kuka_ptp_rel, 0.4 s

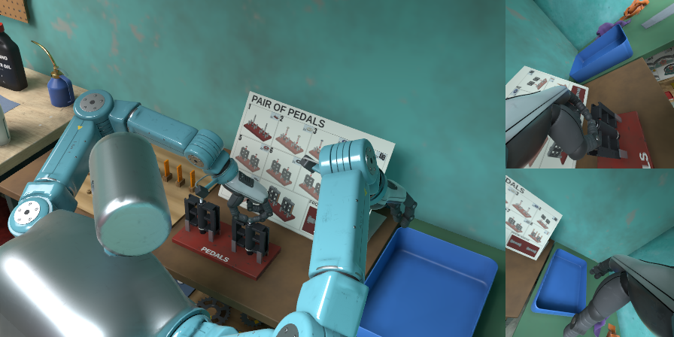R joints 26 134 26 106 120 -80 44, 422 -340 361, 0 0 -100, 97 -26 0, 96, tips 15 -12 123, 21 106 124, 4 106 125. L joints 124 30 -98 112 86 -55 37, 498 11 118, 0 0 -100, -64 77 0, 2, tips 18 -34 106, 18 -57 108, 6 -44 65. Torso joints 188. Base. Camera -293 -671 1067, 61 52 -60, 66 -75 1

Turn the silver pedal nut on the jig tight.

L: PTP_REL {A1 -11.91, A2 -3.54, A3 12.05, A4 -17.49, A5 26.24, A6 -11.26, A7 -60.98}
L: GRIP(0.0)
